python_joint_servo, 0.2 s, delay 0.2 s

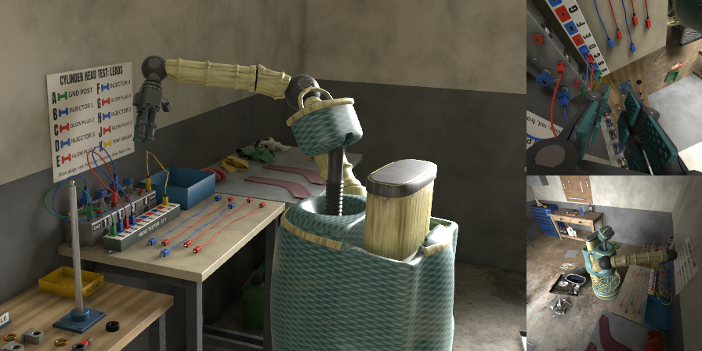R joints 144 23 52 74 -9 -87 -25, 725 -17 1121, -22 50 -84, -83 36 43, 23. Torso joints 319. Base. Camera -654 1433 1561, 52 -81 -27, -84 -55 2
arm.servo_j([2.509, 0.395, 0.901, 1.298, -0.160, -1.522, -0.428])
arm.gripper.move(0.023)
torso.move(0.319)
base.move(0.000, 0.000, 0.000)

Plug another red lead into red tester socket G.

arm.servo_j([2.582, 0.447, 0.818, 1.462, 0.019, -1.421, -0.063])
